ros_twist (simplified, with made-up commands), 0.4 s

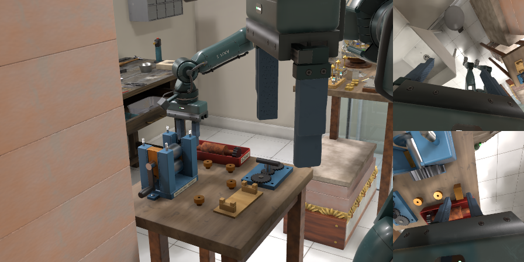R 471 -468 72, 0 0 -100, 77 -64 0, 38. L 455 382 414, 0 0 -100, 0 -100 0, 110. Base. Camera 577 769 561, -10 -93 -35, -99 12 -4

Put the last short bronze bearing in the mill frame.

right_twist: {linear: {x: 0.000, y: 0.000, z: -0.046}, angular: {x: 0.00, y: 0.00, z: 0.00}}
right_gripper: {position: 0.038}
left_twist: {linear: {x: 0.000, y: 0.000, z: 0.000}, angular: {x: 0.00, y: 0.00, z: 0.00}}
left_gripper: {position: 0.110}
cmd_vel: {linear: {x: 0.000, y: 0.000}, angular: {z: 0.000}}
